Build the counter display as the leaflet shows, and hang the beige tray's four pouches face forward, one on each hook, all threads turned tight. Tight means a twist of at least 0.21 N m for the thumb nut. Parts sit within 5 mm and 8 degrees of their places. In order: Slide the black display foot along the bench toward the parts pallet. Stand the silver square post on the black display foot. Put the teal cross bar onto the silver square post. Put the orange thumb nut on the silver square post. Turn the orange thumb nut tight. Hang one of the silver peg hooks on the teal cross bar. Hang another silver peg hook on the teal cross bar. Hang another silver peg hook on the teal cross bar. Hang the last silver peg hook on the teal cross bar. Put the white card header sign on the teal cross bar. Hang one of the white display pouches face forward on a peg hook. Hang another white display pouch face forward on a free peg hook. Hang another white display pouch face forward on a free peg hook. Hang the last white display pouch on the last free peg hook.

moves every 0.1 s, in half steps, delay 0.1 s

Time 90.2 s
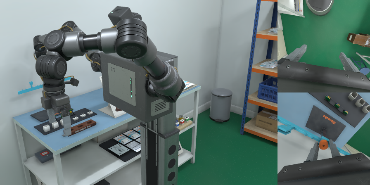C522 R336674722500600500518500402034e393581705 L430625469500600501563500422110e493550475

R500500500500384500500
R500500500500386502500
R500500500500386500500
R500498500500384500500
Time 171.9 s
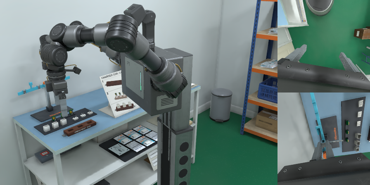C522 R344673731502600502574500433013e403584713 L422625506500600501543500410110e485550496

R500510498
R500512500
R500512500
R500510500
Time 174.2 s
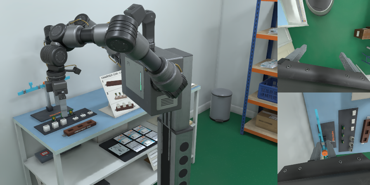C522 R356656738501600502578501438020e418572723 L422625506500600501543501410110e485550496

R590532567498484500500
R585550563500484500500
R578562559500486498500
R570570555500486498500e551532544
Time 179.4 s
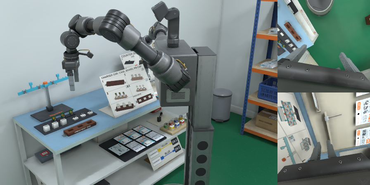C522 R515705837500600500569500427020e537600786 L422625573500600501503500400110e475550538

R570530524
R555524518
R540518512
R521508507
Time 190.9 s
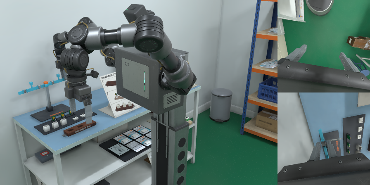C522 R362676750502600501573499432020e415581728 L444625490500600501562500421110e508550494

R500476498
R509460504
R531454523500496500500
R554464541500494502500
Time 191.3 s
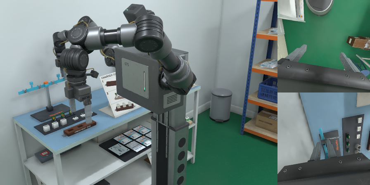C522 R363671750502600501573499432020e418576728 L444625490500600501562500421110e508550494

R567488552500492502500
R572518556500492502500
R568546550500490500500
R557562544500490500500
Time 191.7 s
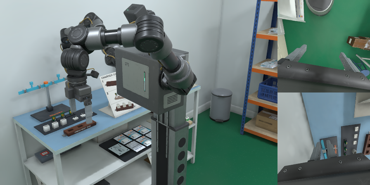C522 R376671761501600501577500436020e428575733 L444625490500600501562501421110e508550494

R544570538500492500500
R535568532500494502500
R527554525500494502500
R518538517
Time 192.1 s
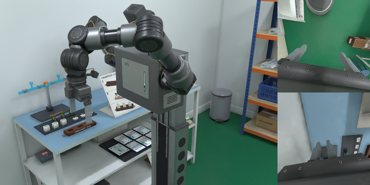C522 R384685769500600500580500440020e431582737 L444625490500600501562500421110e508550494

R510518509
hold
hold
hold
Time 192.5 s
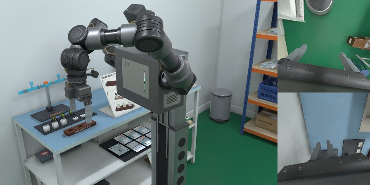C522 R386688770500600500581500441020e431584738 L444625490500600501562500421110e508550494

hold
B497500499
B491500498
B483500497
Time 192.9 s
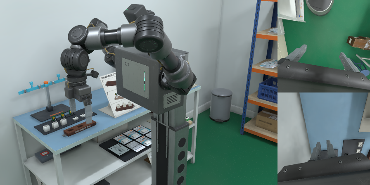C522 R387688771500600500581500441020e433584739 L444625490500600501561500421110e508550495

B474500495
B466500493
B459500492
B451500491
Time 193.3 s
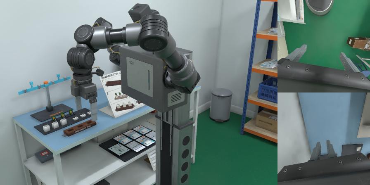C522 R399688780500600500580500440020e445584749 L451625499500600501560500420110e516550504

B445500489
B440501487
B435501485
B432501485
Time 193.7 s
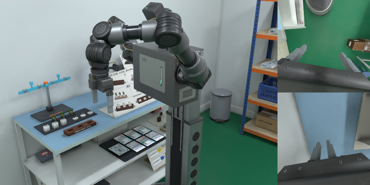C522 R424688799500600500577500437020e471584767 L466625516500600501557500418110e532550519

B429501486
B426501484
B427501484
B427501484
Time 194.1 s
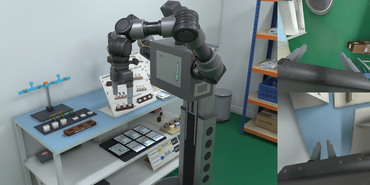C522 R456688821500600500575500433020e501584787 L486625536500600501554500416110e552550537

B429501485
B431501485
B435501486
B439501487
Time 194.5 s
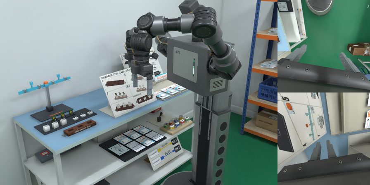C522 R489688842500600500571500430020e533584805 L506625556500600501550500413110e572550553

B445501489
B450501490
B457500492
B464500493
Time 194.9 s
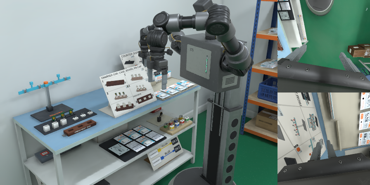C522 R515688857500600500569500428020e555584818 L522625571500600500547500412110e587550564

B472500494
B480500494
R497500497 B489500497
hold
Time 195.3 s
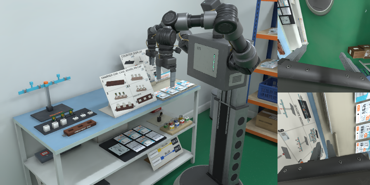C522 R528688864500600500568500427020e565584823 L531625577500600500545500411110e593550569

hold
hold
hold
hold
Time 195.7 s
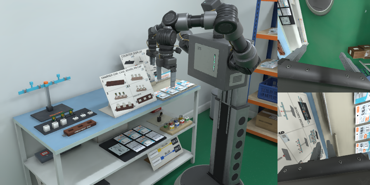C522 R527688863500600500568500427020e565584823 L530625577500600501545500411110e593550569

R519508507
R538518514
R558528523
R573534531
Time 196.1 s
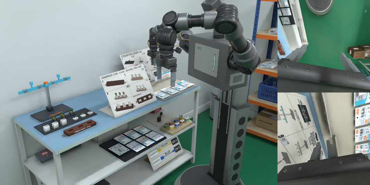C522 R532690865500600500568500427020e568585824 L530625577500600501545500411110e593550569

R582542535
R581546537
R577548536500498500500
R570544534
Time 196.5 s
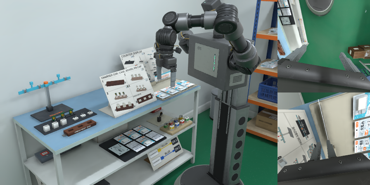C522 R548699873500600500568500427020e574591827 L530625577500600501545501411110e593550569

R555534528
R540524521
R522512510
hold
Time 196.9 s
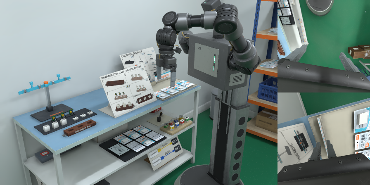C522 R558706878500600500569500427020e577597828 L530625577500600501545500411110e593550569

hold
hold
R500500500500498500500
hold
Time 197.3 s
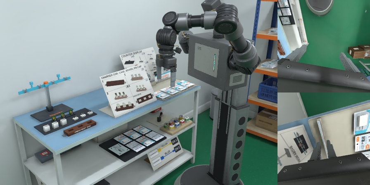C522 R558706878500600500569500427020e577597828 L530625577500600501545500411110e593550569

R500500500500500500500
hold
hold
hold
hold
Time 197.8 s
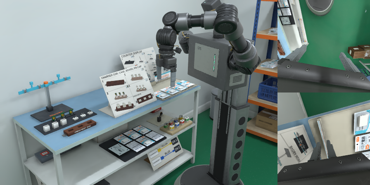C522 R558706878500600500569500427020e577597828 L530625577500600501545500411110e593550569

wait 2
R500520500500498502500
R498540500500496502500
R498558501
R498562501
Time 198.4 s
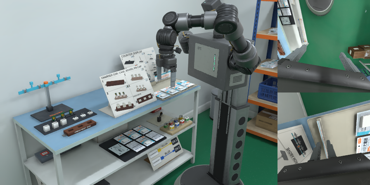C522 R558713878499600500570500429020e576603829 L530625577500600501545501411110e593550569

R500556502502498500500
R498546500
R500526498
hold
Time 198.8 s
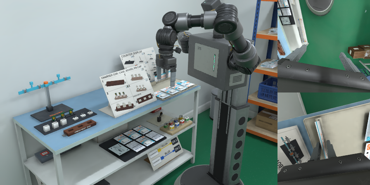C522 R558723878499600500571501429020e575611829 L530625577500600501545500411110e593550569

hold
hold
hold
R500500500500500500480
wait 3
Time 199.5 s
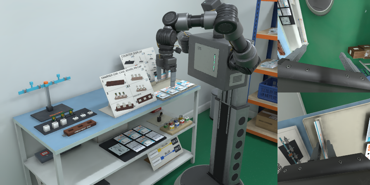C522 R558723878499600500571501429011e575611829 L530625577500600501545500411110e593550569

hold
hold
R500494498
R502482499
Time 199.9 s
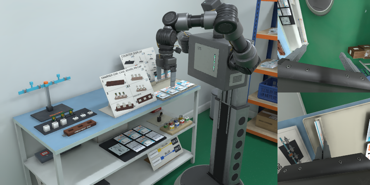C522 R558722879499600500570501429001e575611829 L530625577500600501545500411110e593550569

R502474499
R502470499
R500478498
R500488500
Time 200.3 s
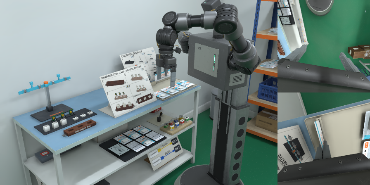C522 R558717878499600501571501429001e576606829 L530625577500600501545500411110e593550569

hold
R500500502
hold
hold
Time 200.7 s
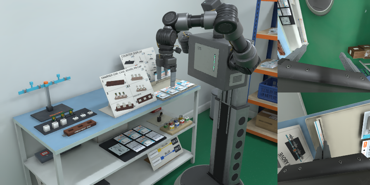C522 R558717879499600500571501429001e576606829 L530625577500600501545500411110e593550569

hold
R499478496
R494454490
R484434473500502500500
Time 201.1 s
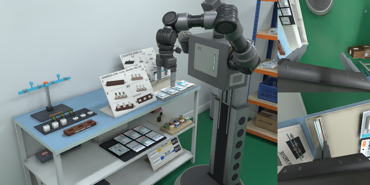C522 R557713878499600500571501429001e577602829 L530625577500600501545500411110e593550569

R468426455498504500500
R456428437498504500500
R448436429500506500500
R443446423500508500500
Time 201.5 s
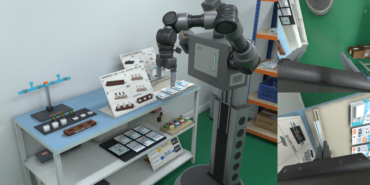C522 R550699866499600501568501427001e578586825 L530625577500600501545500411110e593550569

R440452421499508498500
R438458418499508498500
R438462418499508498500
R438466420498508500500
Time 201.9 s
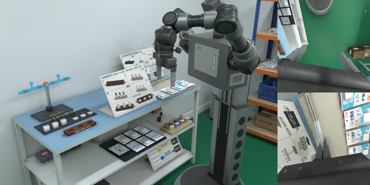C522 R538690850501600501564500423001e577578822 L530625577500600501545500411110e593550569

R441470425498506500500
R451476440500504500500
R465484458500504500500
R483490479
